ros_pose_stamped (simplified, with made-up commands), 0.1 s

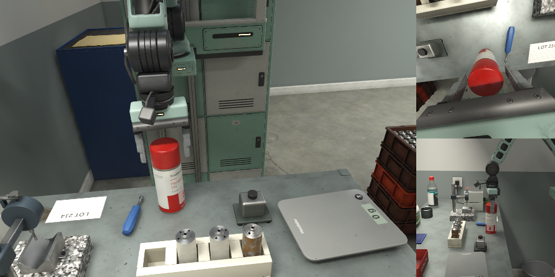R 654 -127 1001, 0 0 -100, 9 -100 0, 84. Camera 1204 -66 1355, -86 5 -51, 9 100 -4
pose: {position: {x: 0.6539, y: -0.1269, z: 1.0014}, orientation: {x: -0.999, y: -0.044, z: -0.002, w: 0.001}}
gripper: {position: 0.0843}

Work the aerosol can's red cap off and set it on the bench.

pose: {position: {x: 0.6539, y: -0.1270, z: 1.0014}, orientation: {x: -0.999, y: -0.044, z: -0.002, w: 0.001}}
gripper: {position: 0.0603}
